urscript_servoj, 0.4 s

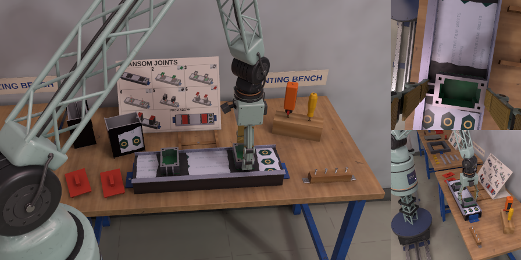R joints 5 49 112 1 19 41, 744 -66 102, 0 0 -100, 73 68 0, 114. Torso joints 229. Base. Camera -130 -600 993, 60 52 -61, 64 -77 -3
servoj([0.0943, 0.8549, 1.9503, 0.0136, 0.3383, 0.7143])
rq_move(89)
set_torso([0.229])
set_base([0.000, 0.000, 0.0000])

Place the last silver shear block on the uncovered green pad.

servoj([0.0934, 0.8604, 1.9519, 0.0083, 0.3286, 0.7186])
rq_move(105)
set_base([0.000, 0.000, 0.0003])
